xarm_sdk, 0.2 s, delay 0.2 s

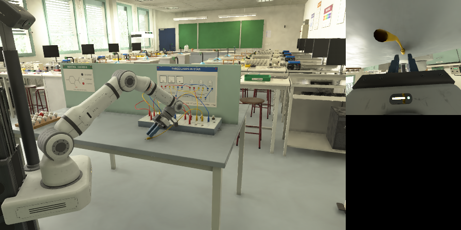R 494 252 30, -75 -17 -64, 23 -97 -1, 24. Base. Camera 260 -1012 525, 27 92 -29, 96 -29 -3
arm.set_servo_cartesian([493.7, 251.7, 29.5, -179.4, 49.9, 13.8])
arm.set_gripper_position(182)
base.move(0.0, 0.0, 0.0)

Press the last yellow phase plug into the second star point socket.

arm.set_servo_cartesian([493.7, 250.9, 14.4, -179.5, 50.0, 13.7])
